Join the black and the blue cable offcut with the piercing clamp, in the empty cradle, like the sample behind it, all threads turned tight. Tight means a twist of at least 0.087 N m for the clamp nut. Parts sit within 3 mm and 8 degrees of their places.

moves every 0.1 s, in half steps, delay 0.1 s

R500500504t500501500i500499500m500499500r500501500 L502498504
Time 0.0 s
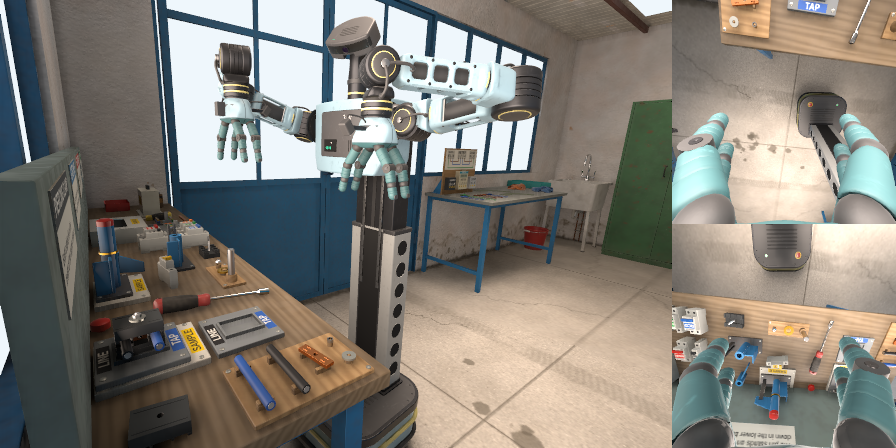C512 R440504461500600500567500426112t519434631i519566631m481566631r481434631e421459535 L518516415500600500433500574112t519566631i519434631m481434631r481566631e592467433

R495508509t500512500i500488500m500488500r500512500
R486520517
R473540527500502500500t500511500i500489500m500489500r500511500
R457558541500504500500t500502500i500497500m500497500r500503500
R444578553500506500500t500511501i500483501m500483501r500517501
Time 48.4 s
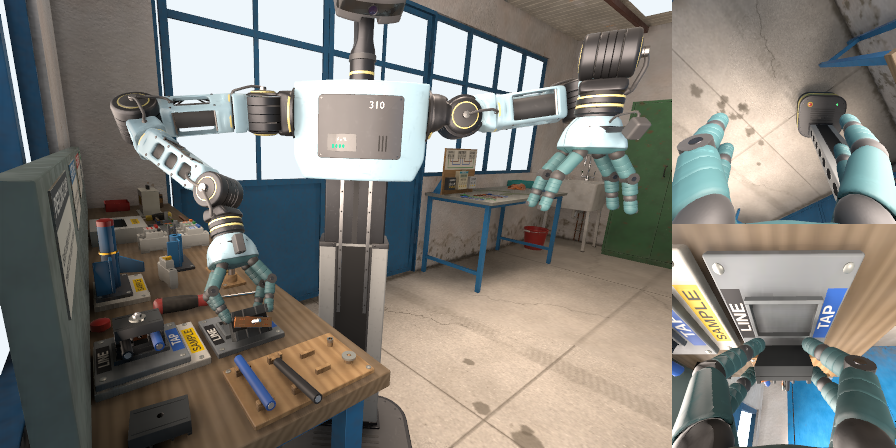C512 R462566380530586458581500559037t519473631i519527631m481535632r481464632e390485443 L599516383500600500400500506112t519566631i519434631m481434631r481566631e640467448

R503510501487500490500
R501512502484500489500
R499512503485500491500
R499508503490500493500
R500506504
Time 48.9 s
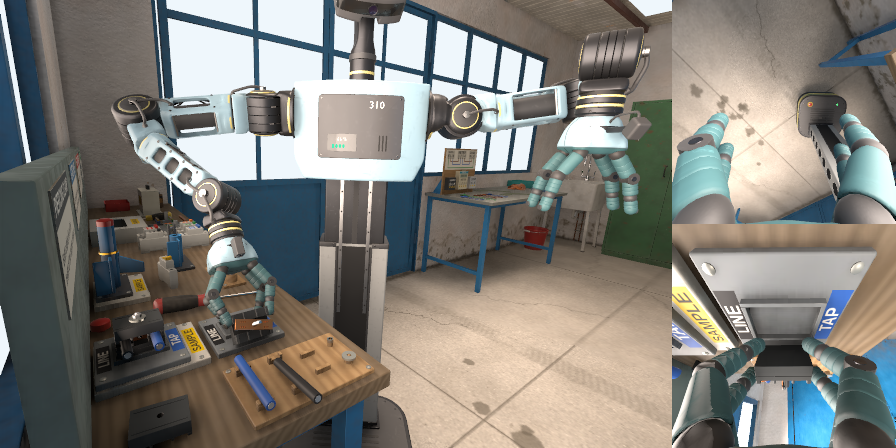C512 R463568380534581453581500558037t519473631i519527631m481535632r481464632e390486445 L599516383500600500400500506112t519566631i519434631m481434631r481566631e640467448

R498504505502500499500
R495504509507500506500
R493502510516500512500
R493500510526500519500
R495500509532500523500
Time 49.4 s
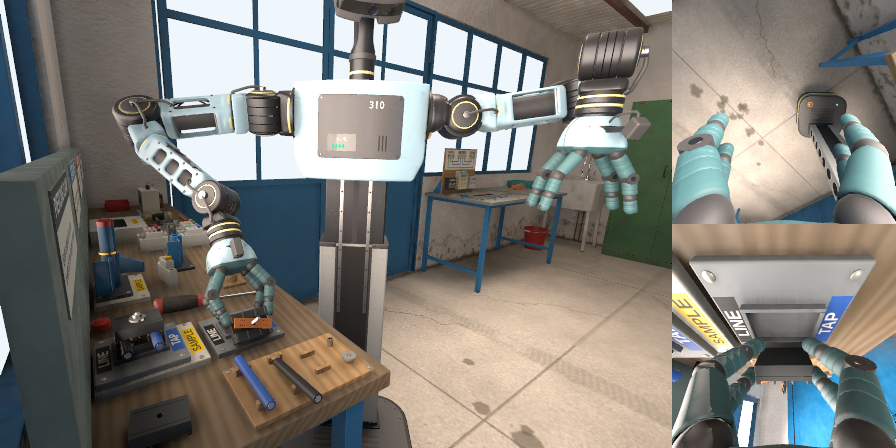C512 R462568381533582453581500558037t519473631i519527631m481535632r481464632e390486446 L599516383500600500400500506112t519566631i519434631m481434631r481566631e640467447

R497498508532500523500
R496500506525500517500
hold
hold
hold
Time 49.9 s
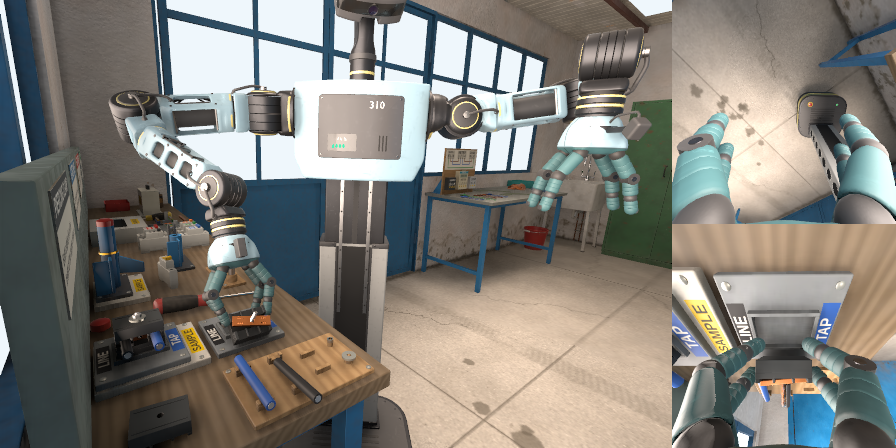C512 R461568382523592468581500558037t519473631i519527631m481535632r481464632e392484439 L600516383500600500400500506112t519566631i519434631m481434631r481566631e640467448

hold
R501502502
hold
hold
R499502503510500507500
R499500503520500515500e518488457
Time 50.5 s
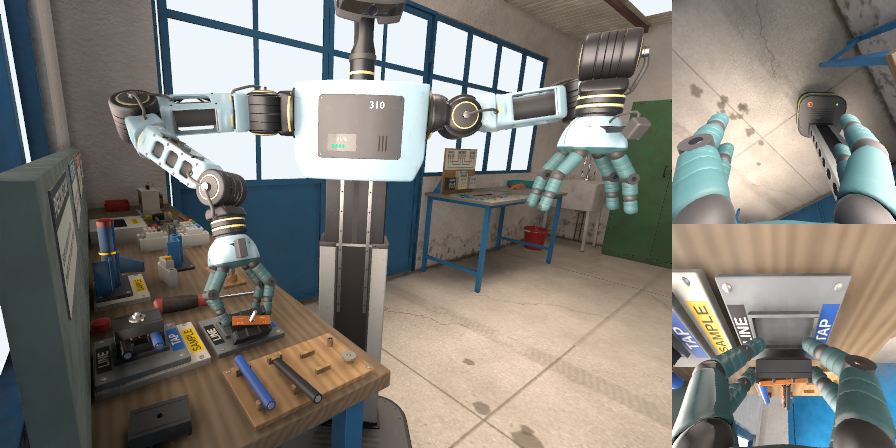C512 R461568382522592469581500558037t519473631i519527631m481535632r481464632e392484439 L600516383500600500400500506112t519566631i519434631m481434631r481566631e640467448

R497498503532500523500
R497498503541500528500
R499498503548500534500
R499496503551500537500
R502496504553500536500
